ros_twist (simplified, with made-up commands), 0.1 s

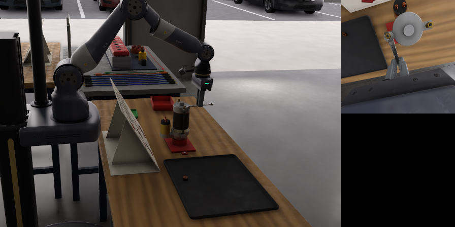R 593 -41 212, -1 1 -100, -4 100 1, 10. Base. Camera 39 -1538 783, 26 90 -36, 97 -26 4

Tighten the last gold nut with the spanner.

twist: {linear: {x: -0.004, y: -0.049, z: -0.001}, angular: {x: 0.01, y: 0.00, z: -0.75}}
gripper: {position: 0.000}
cmd_vel: {linear: {x: 0.000, y: 0.000}, angular: {z: 0.00}}
